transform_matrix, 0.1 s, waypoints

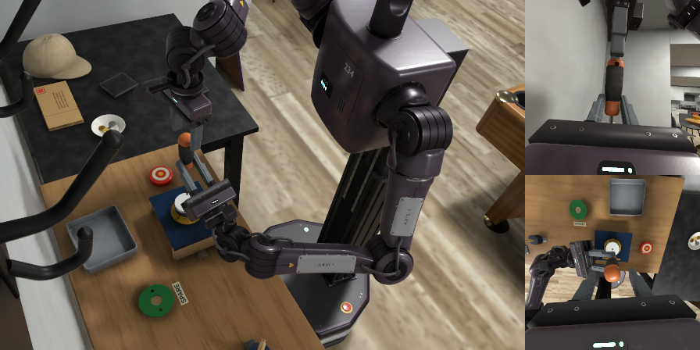R 503 33 342, 1 0 -100, 31 -95 0, 59. L 501 38 259, 27 -83 48, -95 -31 0, 28. Base. Camera 681 708 1047, -32 -57 -76, -93 36 12
right matrix: 0.952 0.305 0.006 0.503 0.305 -0.952 0.002 0.033 0.006 0.000 -1.000 0.342; gripper: 0.059
left matrix: -0.148 -0.951 0.270 0.501 0.456 -0.308 -0.835 0.038 0.877 0.000 0.480 0.259; gripper: 0.028
base: 0.000 0.000 0.000

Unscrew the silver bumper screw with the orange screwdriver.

right matrix: 0.952 0.305 0.008 0.503 0.305 -0.952 0.003 0.033 0.009 0.000 -1.000 0.305; gripper: 0.052
left matrix: -0.148 -0.951 0.270 0.501 0.456 -0.308 -0.835 0.037 0.877 0.000 0.480 0.259; gripper: 0.000
base: 0.000 0.001 0.000
